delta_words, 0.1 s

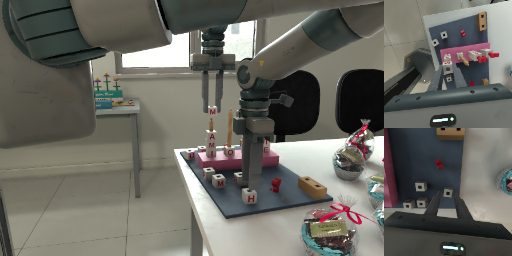R 143 300 629, 0 100 0, 14 0 -99, 41. L 62 164 857, 0 100 0, 98 0 18, 28. Base. Camera 1151, 0 26 97, 100 0 0

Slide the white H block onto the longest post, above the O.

R down 17 L left 1 down 13 away 1 tipaway 0 close 27
